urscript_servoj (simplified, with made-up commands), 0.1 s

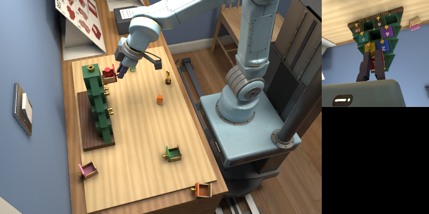R joints -4 2 -7 112 -10 45 -13, 514 -23 1031, 46 -2 -89, 4 100 0, 11. Torso joints 381. Camera 552 618 1678, -16 -59 -79, -97 25 0
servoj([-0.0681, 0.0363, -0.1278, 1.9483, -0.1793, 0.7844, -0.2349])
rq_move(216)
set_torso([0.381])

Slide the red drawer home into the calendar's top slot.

servoj([-0.0671, 0.0464, -0.1268, 1.9363, -0.1718, 0.7870, -0.2494])
rq_move(255)
